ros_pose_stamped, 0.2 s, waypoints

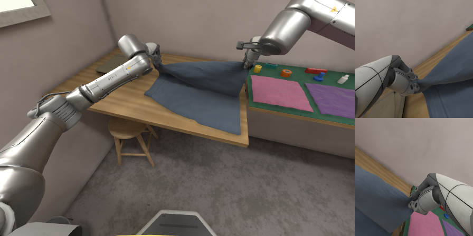R 694 -260 963, 33 -8 -94, 92 -22 34, 0, tips 17 41 134, 26 54 136, 6 54 136, -11 51 132. L 833 142 892, 41 -9 -91, -88 21 -42, 0, tips 17 -40 135, 26 -56 136, 7 -57 137, -11 -52 132. Base. Head 3 48. Camera 135 3 1228, 67 3 -74, 5 -100 0
right_pose: {position: {x: 0.6941, y: -0.2599, z: 0.9626}, orientation: {x: 0.772, y: 0.612, z: 0.106, w: 0.133}}
right_gripper: {position: 0.0000}
right_thumb: {thumb_x: 0.0169, thumb_y: 0.0409, thumb_z: 0.1342}
right_index: {index_x: 0.0256, index_y: 0.0541, index_z: 0.1357}
right_middle: {middle_x: 0.0060, middle_y: 0.0541, middle_z: 0.1359}
right_ring: {ring_x: -0.0111, ring_y: 0.0506, ring_z: 0.1317}
left_pose: {position: {x: 0.8325, y: 0.1419, z: 0.8919}, orientation: {x: -0.605, y: 0.767, z: -0.167, w: 0.134}}
left_gripper: {position: 0.0003}
left_thumb: {thumb_x: 0.0167, thumb_y: -0.0397, thumb_z: 0.1348}
left_index: {index_x: 0.0259, index_y: -0.0558, index_z: 0.1362}
left_middle: {middle_x: 0.0074, middle_y: -0.0567, middle_z: 0.1368}
left_ring: {ring_x: -0.0111, ring_y: -0.0515, ring_z: 0.1320}
base: {forward: 0.0000, left: 0.0000, turn_left: 0.000}
head: {pan: 0.049, tilt: 0.830}

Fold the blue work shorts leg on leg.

right_pose: {position: {x: 0.6753, y: -0.2564, z: 0.9437}, orientation: {x: 0.770, y: 0.611, z: 0.114, w: 0.144}}
right_thumb: {thumb_x: 0.0229, thumb_y: 0.0853, thumb_z: 0.1090}
right_index: {index_x: 0.0177, index_y: 0.0275, index_z: 0.1214}
right_middle: {middle_x: 0.0053, middle_y: 0.0398, middle_z: 0.1280}
right_ring: {ring_x: -0.0110, ring_y: 0.0508, ring_z: 0.1318}
left_pose: {position: {x: 0.8241, y: 0.1438, z: 0.8822}, orientation: {x: -0.602, y: 0.763, z: -0.186, w: 0.146}}
left_gripper: {position: 0.0000}
left_thumb: {thumb_x: 0.0236, thumb_y: -0.0862, thumb_z: 0.1080}
left_index: {index_x: 0.0178, index_y: -0.0274, index_z: 0.1208}
left_middle: {middle_x: 0.0048, middle_y: -0.0398, middle_z: 0.1274}
left_ring: {ring_x: -0.0110, ring_y: -0.0509, ring_z: 0.1318}
base: {forward: 0.0002, left: 0.0000, turn_left: 0.000}
